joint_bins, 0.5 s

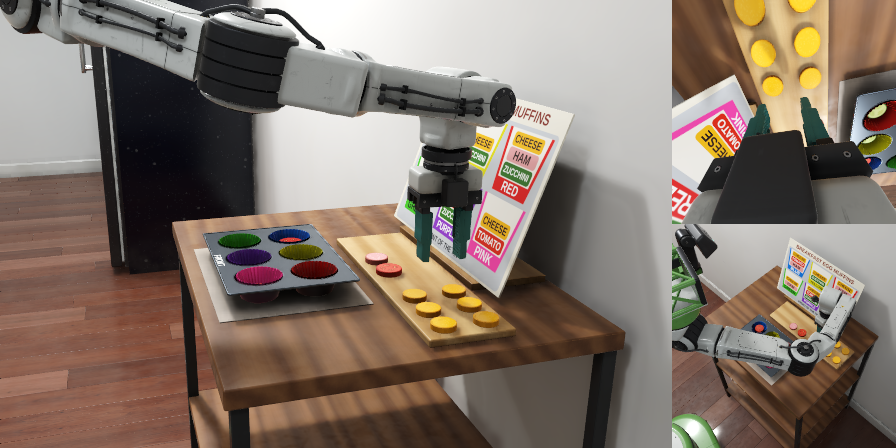R joints 45 79 -98 77 -99 80 -70, 868 -26 76, 0 0 -100, -97 -24 0, 46. Torso joints 519. Base. Camera 699 -1043 442, 1 95 -31, 100 -1 0

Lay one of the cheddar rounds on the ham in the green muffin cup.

124 124 127 109 127 122 110 125 128 128 128 128
